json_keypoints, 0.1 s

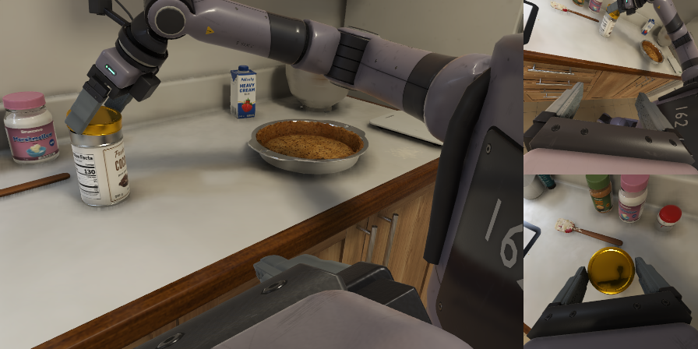R 566 -450 1063, 63 -13 -76, -19 -98 1, 84. L 309 44 1141, 23 -81 -54, -85 -44 30, 94. Camera 267 135 1261, 6 -90 -44, -100 -8 4
{"right": {"points": [489.3, -434.0, 1154.7, 575.7, -398.5, 1063.0, 555.4, -500.8, 1063.6]}, "left": {"points": [281.1, 141.5, 1206.2, 260.4, 19.4, 1158.3, 357.2, 69.5, 1124.6]}}

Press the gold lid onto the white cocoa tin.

{"right": {"points": [503.2, -436.6, 1154.5, 579.0, -405.6, 1055.7, 561.4, -494.9, 1056.1]}, "left": {"points": [281.3, 141.4, 1206.2, 260.7, 19.2, 1158.2, 357.4, 69.3, 1124.5]}}
